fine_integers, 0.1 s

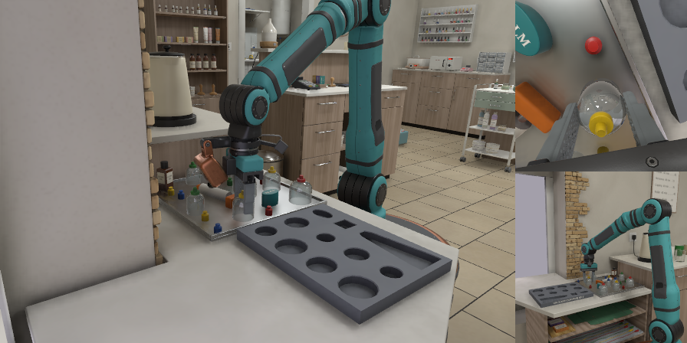R 600 250 760, 0 0 -100, 0 100 0, 48. Camera 903 1016 1096, -38 -87 -30, -92 40 2
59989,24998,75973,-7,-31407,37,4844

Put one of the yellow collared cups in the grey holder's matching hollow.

59878,25873,77628,-11,-31406,55,3847
